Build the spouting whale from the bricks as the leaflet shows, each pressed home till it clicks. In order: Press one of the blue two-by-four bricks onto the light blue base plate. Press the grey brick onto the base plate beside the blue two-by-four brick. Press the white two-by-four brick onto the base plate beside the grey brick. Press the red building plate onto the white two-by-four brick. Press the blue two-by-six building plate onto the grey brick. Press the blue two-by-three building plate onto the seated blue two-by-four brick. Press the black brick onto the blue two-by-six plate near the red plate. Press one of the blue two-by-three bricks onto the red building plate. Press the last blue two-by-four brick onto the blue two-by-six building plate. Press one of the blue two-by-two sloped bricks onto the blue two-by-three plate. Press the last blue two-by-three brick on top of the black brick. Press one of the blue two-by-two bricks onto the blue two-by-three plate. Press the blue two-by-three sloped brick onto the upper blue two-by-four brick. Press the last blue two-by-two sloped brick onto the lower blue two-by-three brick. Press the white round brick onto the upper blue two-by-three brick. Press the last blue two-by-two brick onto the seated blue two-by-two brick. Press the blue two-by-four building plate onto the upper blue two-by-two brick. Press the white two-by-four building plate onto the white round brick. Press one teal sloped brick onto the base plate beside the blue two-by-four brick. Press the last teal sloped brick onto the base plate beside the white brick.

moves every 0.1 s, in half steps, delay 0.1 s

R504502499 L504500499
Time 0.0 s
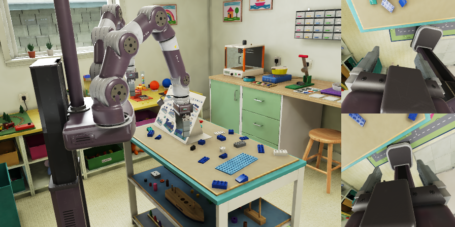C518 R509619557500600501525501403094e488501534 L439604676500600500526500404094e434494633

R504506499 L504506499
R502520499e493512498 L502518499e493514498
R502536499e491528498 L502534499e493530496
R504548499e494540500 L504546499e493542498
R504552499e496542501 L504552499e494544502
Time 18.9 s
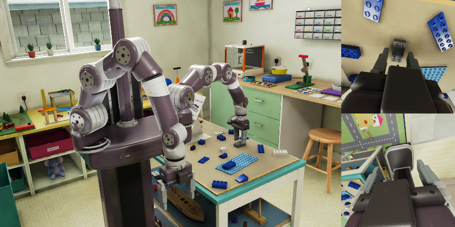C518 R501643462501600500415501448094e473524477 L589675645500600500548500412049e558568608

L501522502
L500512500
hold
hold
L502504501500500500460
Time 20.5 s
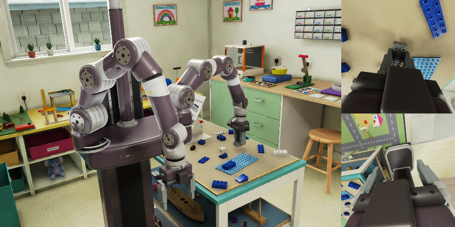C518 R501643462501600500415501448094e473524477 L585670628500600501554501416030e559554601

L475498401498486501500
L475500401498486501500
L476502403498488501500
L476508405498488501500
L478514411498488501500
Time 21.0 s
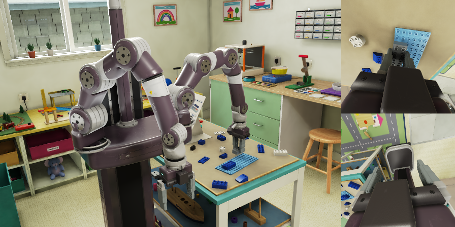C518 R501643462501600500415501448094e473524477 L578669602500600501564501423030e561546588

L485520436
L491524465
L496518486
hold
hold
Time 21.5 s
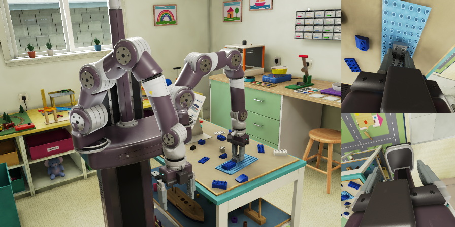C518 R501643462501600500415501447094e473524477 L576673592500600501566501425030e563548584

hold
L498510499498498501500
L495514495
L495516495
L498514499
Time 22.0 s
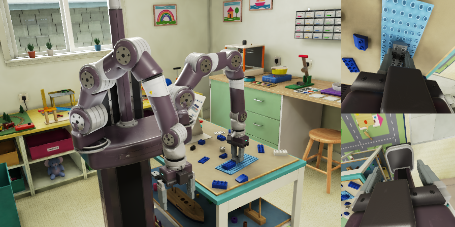C518 R501643462501600500415501448094e473524477 L575675591500600500567500426030e564549584

L502510499
L504508499
L502512499
L502520501
L501528502
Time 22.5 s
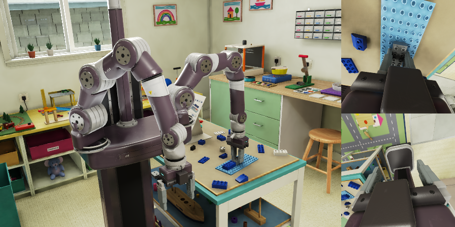C518 R501643462501600500415501448094e473524477 L575675591500600500567500426030e564550585

L501536502
hold
L501532502
hold
hold
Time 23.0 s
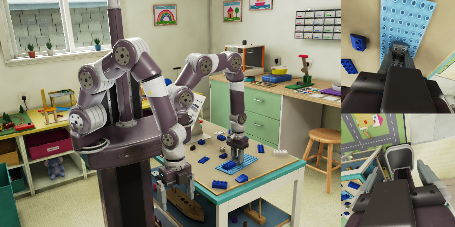C518 R501643462501600500415501448094e473524477 L575676591500600500567500426030e565551585

L501518502
L501506502
L501504502
L500502500499500502513
L500502500
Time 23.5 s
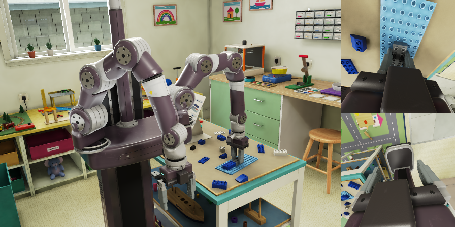C518 R501642462501600500415501447094e473524477 L575676591499600499567500426043e564551585

hold
L501504502500500500500
L500502500
L502488499
L504470501501502498500
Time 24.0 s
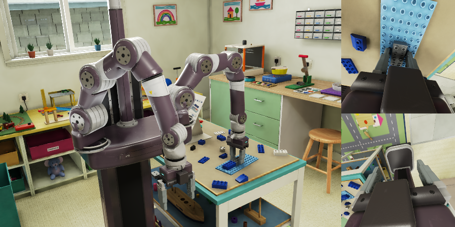C518 R501642462501600500415501448094e473524477 L575675591499600499567500426043e564549584

L509448504501510498500
L516436506500520500500
L532440512500524500500
L548454518500526500506
L566474523502530499500
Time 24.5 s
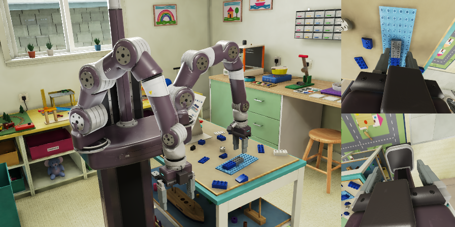C518 R501642462501600500415501448094e473524477 L581660594501600500553500415049e560537581

L582494528501534498500
L593508531501536496500
L598516534502536493500
L600518533502538493500
L602520533502538493500
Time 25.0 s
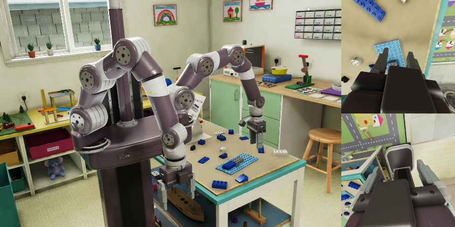C518 R501642462501600500415501447094e473524477 L605660602505600501523500403049e568546582

L602520533500538494500
L600522533500538494500
L598526532500536494500
L591532529500532494500
L564534522500522494500
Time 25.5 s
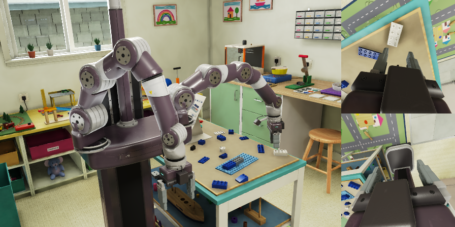C518 R501642462501600500415501448094e473524477 L631666610508600499489499401049e576568586

L535534513
L516522506
hold
hold
L501504502500500500500
hold
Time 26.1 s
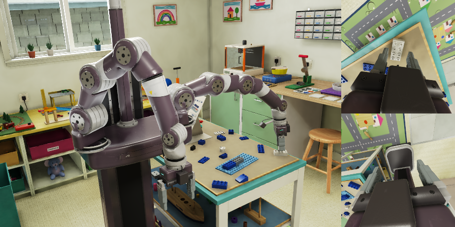C518 R501643462501600500415501448094e473524477 L635670612510599498485500401049e578576586

hold
L501510504
L500518506
L500530506
L499536504
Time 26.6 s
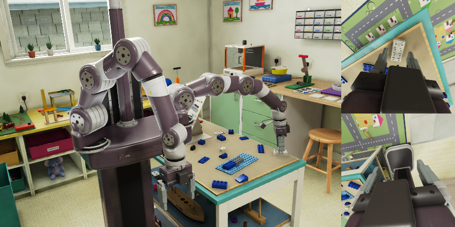C518 R501643462501600500415501448094e473524477 L635673612510599498485500401049e578579587

L501532502
L502524499502500499460
L502514499502500499460
L501508502500500500460
L501506502500500500490
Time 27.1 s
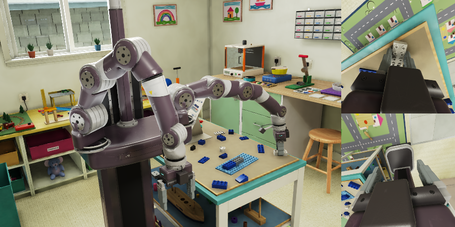C518 R501643462501600500415501448094e473524477 L635677612510599499485501401030e578584586

L500502500500500500490
L494490500500498500490
L485474500500496500500
L461466494498482501500
L435470489498464501500
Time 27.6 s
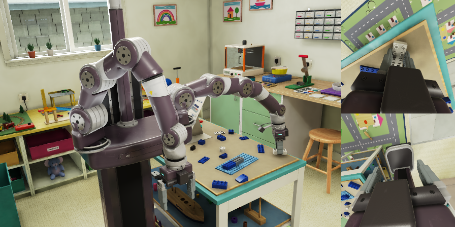C518 R501643462501600500415501448094e473524477 L632674612511599499488501401030e576573587

L411478485498448501500
L398488482499440502500
L393496481499436502500
L393500479499436502500
L393504481499438502500
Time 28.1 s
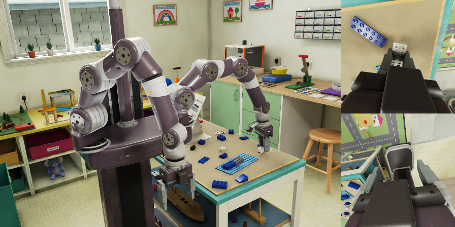C518 R501643462501600500415501448094e473524477 L604669606510599505543500410030e568552586

L400510483499444502500
L428520488501464502500
L459526493501484502500
L482520496
hold
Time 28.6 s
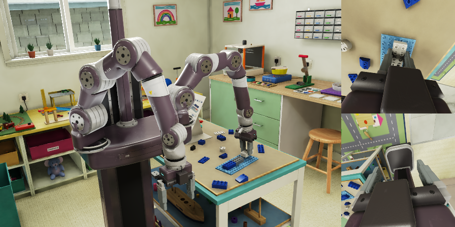C518 R501643462501600500415501448094e473524477 L588672603508599507566500425030e564550586

hold
hold
L498508499498498501500
L495514495
L495516497
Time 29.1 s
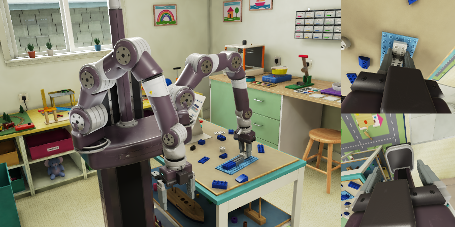C518 R501643462501600500415501448094e473524477 L587673602507600506567500426030e564551586

L498514501
L500510500
L502508499
L502512499
L502520499
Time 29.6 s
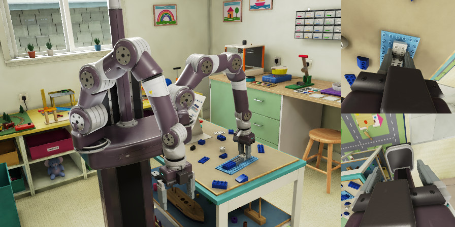C518 R501642462501600500415501448094e473524477 L587675602507600507567500426030e564552586

L500530500
L500538500
L500534500
hold
hold
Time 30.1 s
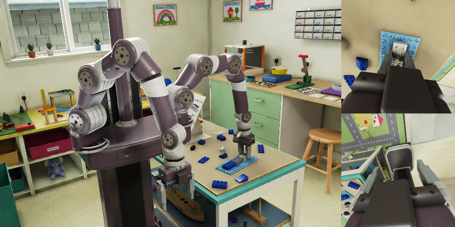C518 R501643462501600500415501448094e473524477 L587676602508599507567500426030e565553587

hold
L500520500
L500506500
L500504500
L500502500499500502513
hold
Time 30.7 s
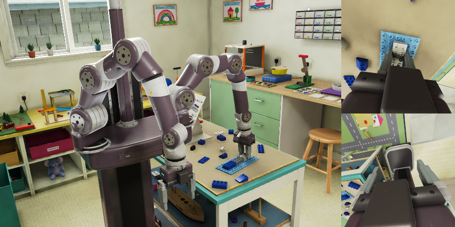C518 R501643462501600500415501447094e473524477 L587676602507600507567500426043e564553586

L500500500
L500488500
L500468500
L498440499500498500500
L493418498498496501500
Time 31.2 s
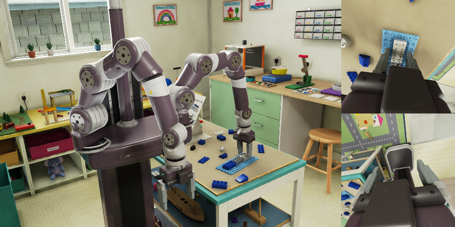C518 R501642462501600500415501448094e473524477 L586668602507600507568500426043e562546585

L489406499498494501500
L487402497499494502506
L487400497499494502500
L486400495499492502500
L486400495497492503500
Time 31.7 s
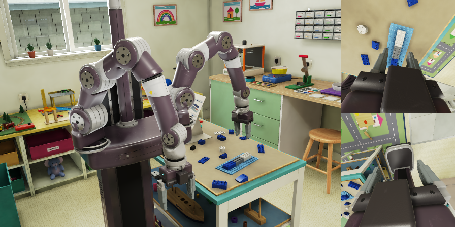C518 R501643462501600500415501448094e473524477 L583641601507600506572500430049e549524578

L487400497497494503500
L487400497499494502500
L486402495499492502500
L486402495497492503500
L487408497497494503500
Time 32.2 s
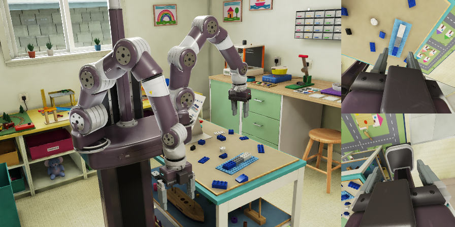C518 R501643462501600500415501448094e473524477 L579613600505600505576499435049e533510568

L491430498
L496456499
L499480502
L501496502
hold
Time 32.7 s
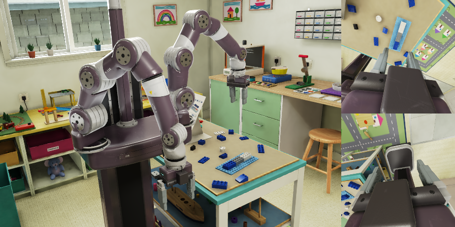C518 R501642462501600500415501448094e473524477 L577602599504600505577499436049e527506565

hold
hold
B497500500
B492499500
B485499500
B479499500
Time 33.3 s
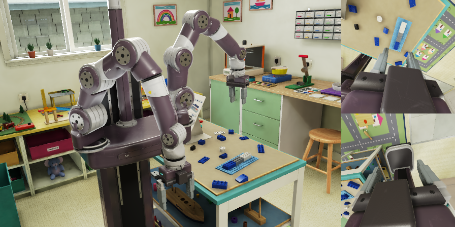C518 R499643464501600500415501448094e471524480 L576602601504600505577500436049e526506567

B474498500
B468498500
B463497500
B457497500
B453497501
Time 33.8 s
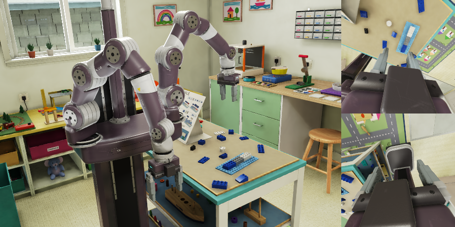C518 R488643479501600500415501448094e460524494 L565602616504600505577500436049e515506582

B448497501
B444496500
B440495500
B437495500
B433495500
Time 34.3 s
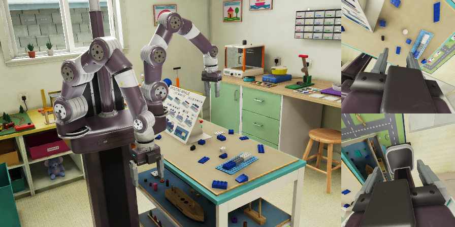C518 R471643504501600500415501447094e443524520 L547602641504600505577500436049e498507608

B431495500
B429494501
B427494500
B426495500
B426495500
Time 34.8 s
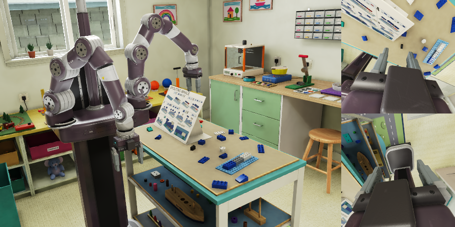C518 R446643539501600500415501447094e420524551 L522602676504600505577500436049e476507639

B426495501
B426495500
B426495500
B428495500
B430495501
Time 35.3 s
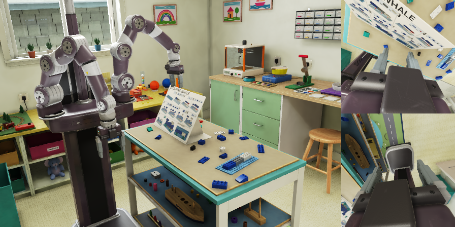C518 R425643568501600500415501447094e397524583 L501602705504600505577500436049e452507671

B432495500
B435495500
B438496500
B442496501
B446496500
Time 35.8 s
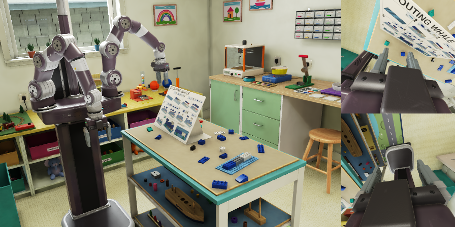C518 R404642596501600499415501447094e377524610 L480602734504600504577499436049e431506698

B450497500
B455497500
B460497501
B465498500
B471498500
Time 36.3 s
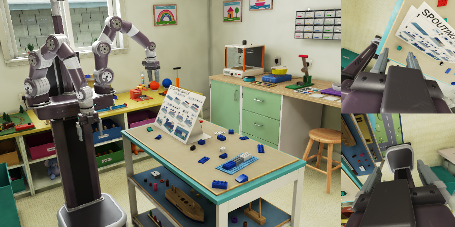C518 R390643616501600500415501447094e363524629 L465602754504600504577499436049e418506717

B477498500
B482499500
B488500500
B494500500
B498499498
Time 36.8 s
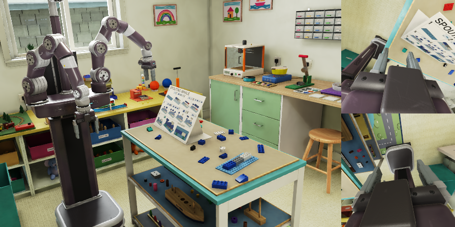C518 R386643622501600500415501447094e358524636 L461602760504600504577499436049e413506724

B497500493
B493500486
B489500478
B486500472
B483501465
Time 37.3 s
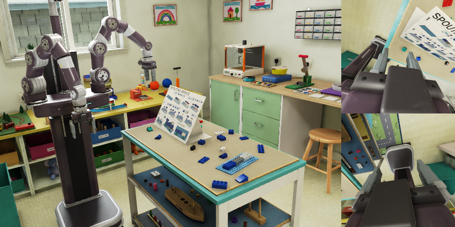C518 R379643623501600500412501452094e352524639 L463602756505600504573499432049e412506724

B480501459
B477501453
B474501447
B472501442
B469502437
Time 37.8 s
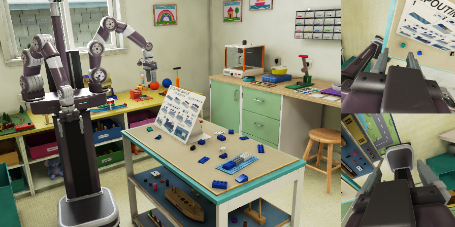C518 R359643629501600500405501469094e335524650 L465602744505600503560500420049e410506722

B467502432
B465502428
B463502425
B461503422
B461503419
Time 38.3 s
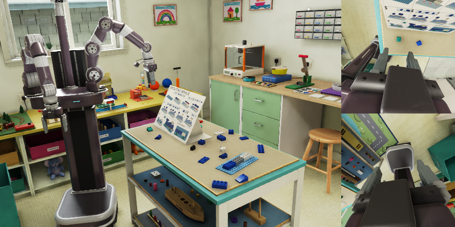C518 R332643645501600499400501496094e315524671 L465602727506600502536500407049e406506721

B460503416
B459504415
B458504414
L498496507500498500500 B458503414
B458503415
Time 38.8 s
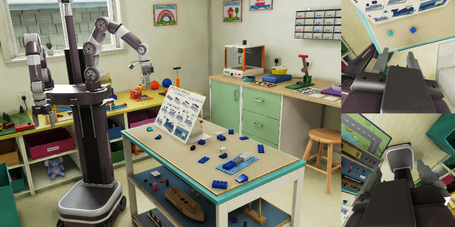C518 R307643671500600499404501527094e299524702 L460603707506600500505500400049e401506721

B459503416
B460503416
B460503418
B461503421
B463503424
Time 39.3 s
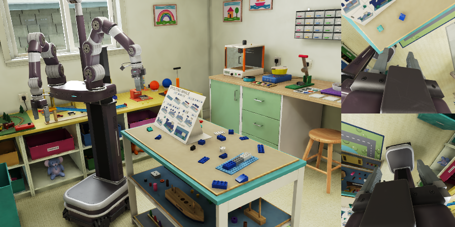C518 R292643703500600499417501555094e294524735 L449603691506600499475500403049e396506722

L499498502 B465502428
B467502432
B469502436
B471502441
B474501446
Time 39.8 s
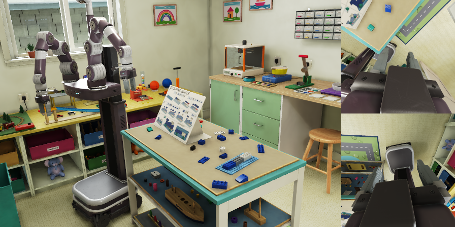C518 R288643731500600499433501574094e297524762 L437603681505600497452500412049e393506724

B477501452
B480501458
B482501465
B486500471
B489500477
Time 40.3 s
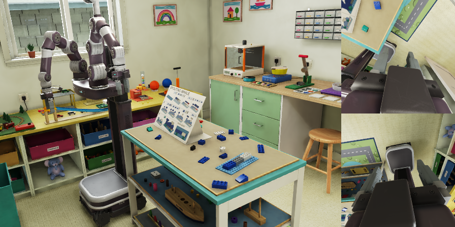C518 R289643749500600499445500583094e302524778 L428603677505600496439500421049e392506726

B492500484
B496500492
hold
hold
hold
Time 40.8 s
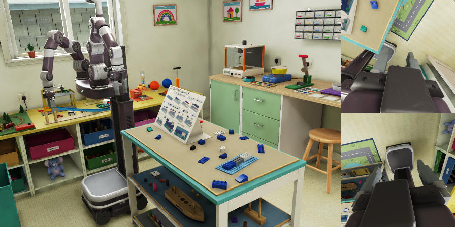C518 R289643752500600499447500585094e304524781 L426603676505600496437500423049e391506726

B496500500
B489501500
B481502499
B473503499
B466503500
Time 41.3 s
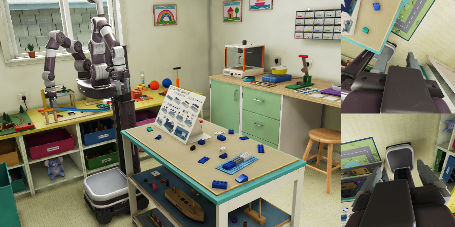C518 R295643755500600499448500585094e310524784 L432603679505600496437500423049e398506729

B459504500
B452505500
B446505500
B441505500
B436506500
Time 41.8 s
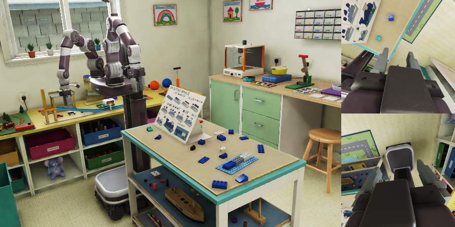C518 R322643769500600499448500585094e334524796 L459603692505600496437500423049e422506741

B433507500
B431507500
B429507500
B428507500
B428507499
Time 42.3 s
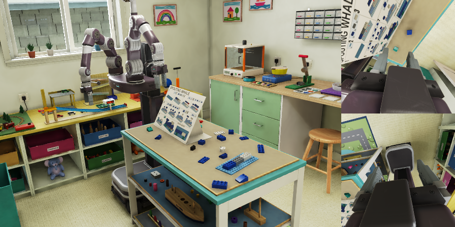C518 R353643784500600499448500585094e368524813 L490603707505600496437500423049e455506758

B429506499
B432506500
B435506500
B439506500
B443506500
